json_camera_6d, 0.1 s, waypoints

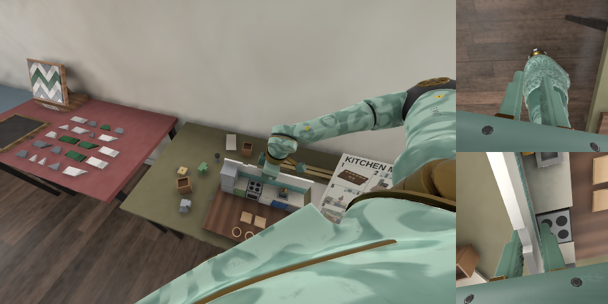R 145 93 595, -7 62 78, -31 73 -61, 20. L -504 243 272, 0 65 76, 55 -63 54, 20. Base. Head -26 50. Camera 669, 0 -64 -77
{"right": {"position": [0.145, 0.093, 0.595], "rotation": [0.948, 0.283, -0.144, -0.310, 0.732, -0.607], "gripper": 0.020}, "left": {"position": [-0.504, 0.243, 0.272], "rotation": [-0.833, -0.421, 0.360, 0.554, -0.635, 0.539], "gripper": 0.020}, "base": [0.000, 0.000, 0.000], "head": [-0.456, 0.878]}

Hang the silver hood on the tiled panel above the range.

{"right": {"position": [0.145, 0.074, 0.572], "rotation": [0.949, 0.281, -0.145, -0.310, 0.733, -0.605], "gripper": 0.020}, "left": {"position": [-0.504, 0.243, 0.272], "rotation": [-0.827, -0.428, 0.363, 0.561, -0.636, 0.529], "gripper": 0.020}, "base": [0.000, 0.000, -0.001], "head": [-0.452, 0.878]}
